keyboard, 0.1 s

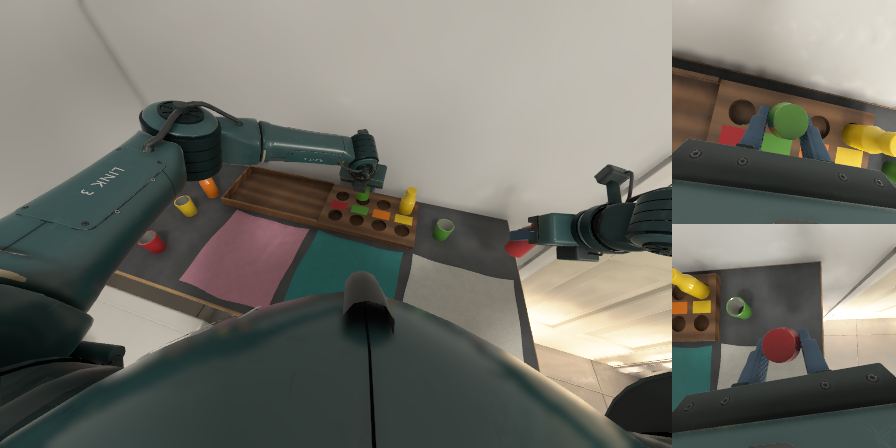R 388 369 259, 7 86 51, 99 -1 -12, 38. L 83 448 500, 15 86 49, 96 0 -29, 38. Base. Head 6 52. Camera 531, 0 78 62, 100 0 0

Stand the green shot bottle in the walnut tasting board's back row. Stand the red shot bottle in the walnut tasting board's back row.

R> x4 L> d1 f2 x4
